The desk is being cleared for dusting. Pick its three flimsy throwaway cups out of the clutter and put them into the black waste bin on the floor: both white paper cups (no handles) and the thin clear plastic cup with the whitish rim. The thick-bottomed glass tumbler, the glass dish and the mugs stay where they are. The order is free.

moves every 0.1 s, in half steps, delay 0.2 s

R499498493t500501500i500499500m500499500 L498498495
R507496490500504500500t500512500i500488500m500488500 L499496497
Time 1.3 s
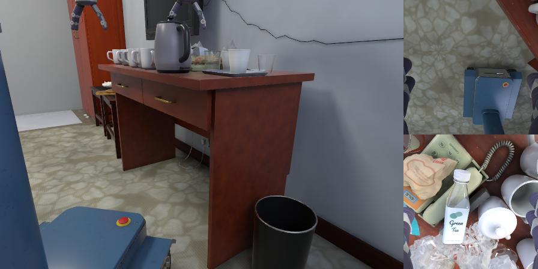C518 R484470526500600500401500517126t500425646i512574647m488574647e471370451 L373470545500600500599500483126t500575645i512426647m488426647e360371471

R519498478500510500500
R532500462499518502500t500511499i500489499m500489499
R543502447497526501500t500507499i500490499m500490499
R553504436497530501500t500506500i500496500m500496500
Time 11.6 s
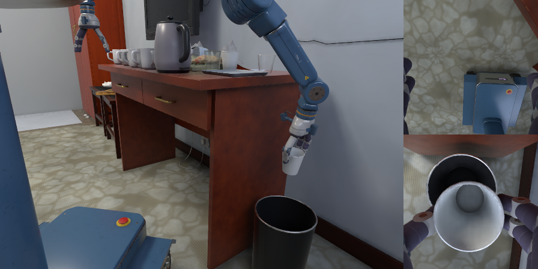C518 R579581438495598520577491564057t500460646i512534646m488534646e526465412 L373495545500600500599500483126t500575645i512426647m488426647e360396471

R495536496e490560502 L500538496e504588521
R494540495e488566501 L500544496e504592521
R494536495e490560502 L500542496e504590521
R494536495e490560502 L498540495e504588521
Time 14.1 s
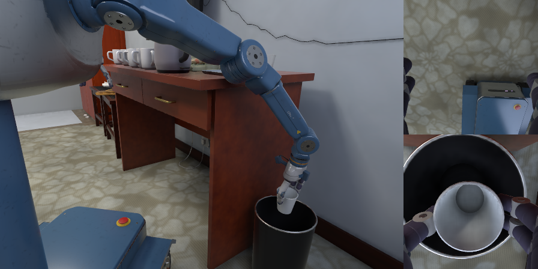C518 R578620438495598520577491563057t500460646i512534646m488534646e527503413 L373534545500600500599500483126t500575645i512426647m488426647e360436471

R495548496e483580494 L500550496e504588521
R495544496e486572496 L500546496e504586520
R495536498e491560500 L500540496e503584519
R496534498e491556500 L499538497e503582519
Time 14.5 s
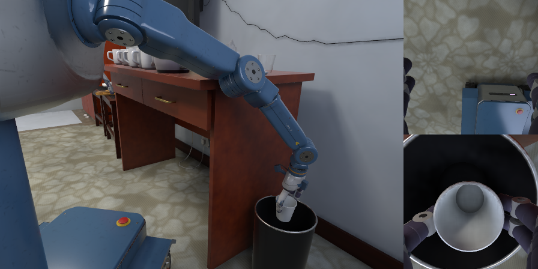C518 R579629438495598520577491564057t500460646i512534646m488534646e526514412 L373544545500600500599500483126t500575645i512426647m488426647e360445472

R496536498e491560500 L497540497e503584519
R495540498e491562500 L498542495e503584517
R495540496e491562500 L500544496e503584517
R495536496e493558501 L500540496e503582517
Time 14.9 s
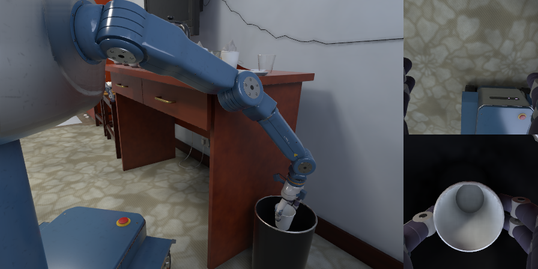C518 R579638438495598520577491563057t500460646i512534646m488534646e526523412 L373553545500600500599500483126t500575645i512426647m488426647e360454472

R495538496e491560500 L500542496e503584517
R495540498e489564500 L500544496e503584517
R495538498e491560500 L500542496e503582517
R495538498e491560500 L499542497e503582517
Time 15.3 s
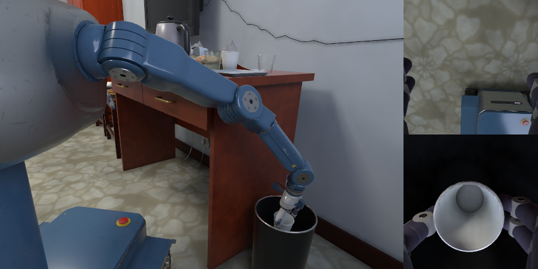C518 R579647438495598520577491563057t500460646i512534646m488534646e526532412 L373562545500600500599500483126t500575645i512426647m488426647e360464472

R495536496e493558501 L499538497e502580516
R495538498e492560499 L498540495e502580516
R496536498e491558500 L498540495e502578516
R495538498e491560500 L498542495e503582517
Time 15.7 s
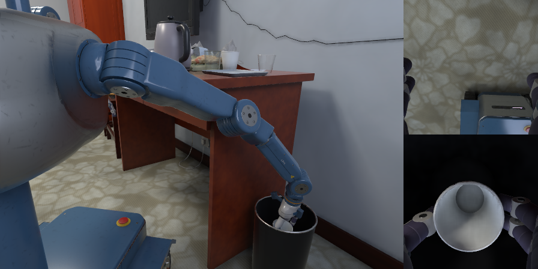C518 R579657438495598520577491564057t500460646i512534646m488534646e526542412 L373571545500600500599500483126t500575645i512426647m488426647e360473472

R495536496e493554501 L499540497e503578517
R495536496e494556499 L500538496e503578517
R496538498e492562499 L500542496e503580517
R496538498e492560499 L500542496e504580515
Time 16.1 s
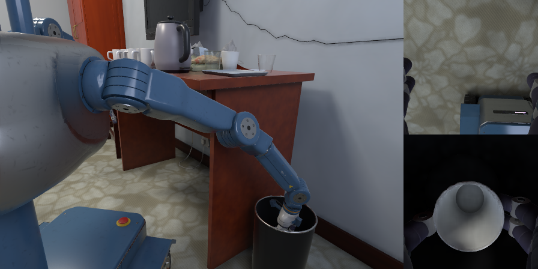C518 R579665438495598520577491564057t500460646i512534646m488534646e526550412 L373580545500600500599500483126t500575645i512426647m488426647e360482472

R495538498e492560499 L500542496e503580517
R495534498e493554501 L500538496e502576514
R495528498e498540505 L499530497e502572514
R497516497e501528507 L499520497e501562512
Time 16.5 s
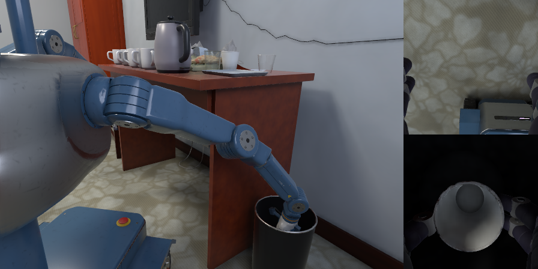C518 R579674438495598520577491564057t500460646i512534646m488534646e526560412 L373589545500600500599500483126t500575645i512426647m488426647e360491472

R497506497e498522504
L500500496
R496496498
hold
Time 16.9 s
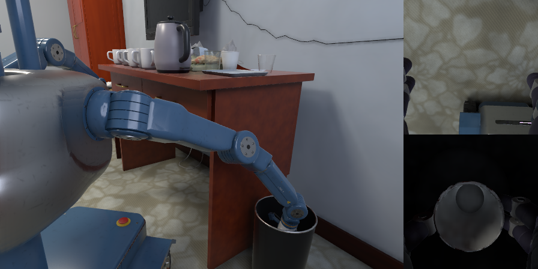C518 R579679438495598520577491564057t500460646i512534646m488534646e527563413 L373594545500600500599500483126t500575645i512426647m488426647e360497472

hold
Rt500503499
Rt500502500i500499500m500499500
Rt500499500i500501500m500501500
Rt500497500i500503500m500503500
Rt500495500i500505500m500505500
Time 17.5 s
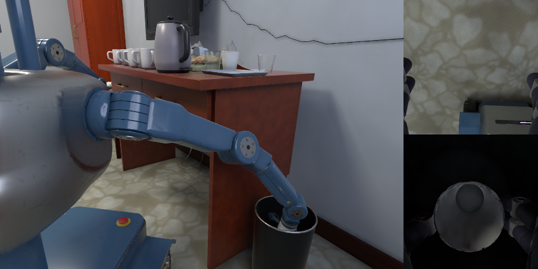C518 R579679438495598520577491563058t500459646i512534646m488534646e527563413 L373594545500600500599500483126t500575645i512426647m488426647e360497472

Rt500488500i500514500m500514500
Rt500491500
Rt500496500
hold
hold
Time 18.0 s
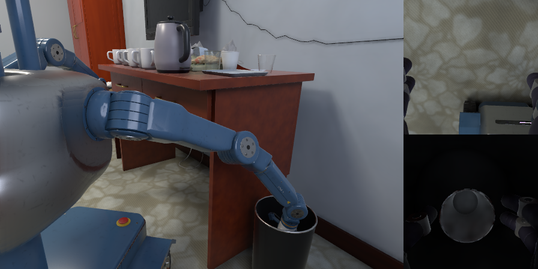C518 R579679438495598520577491564078t500450646i512545647m488545647e527563413 L373594545500600500599500483126t500575645i512426647m488426647e360497472

hold
hold
R503476493498502499500
R510456487
R507430485497498501500
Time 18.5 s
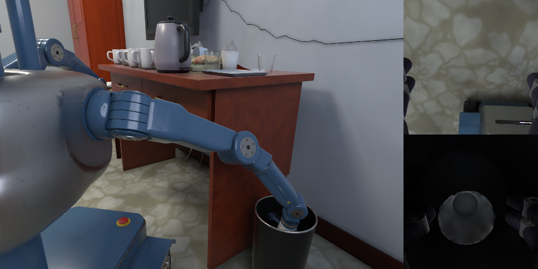C518 R579679438495598520577491564082t500450646i512549646m488549646e527563413 L373594545500600500599500483126t500575645i512426647m488426647e360497472

R492414488499490508500
R484394493499482517500
R481384494496476523500
R490376493496474523500
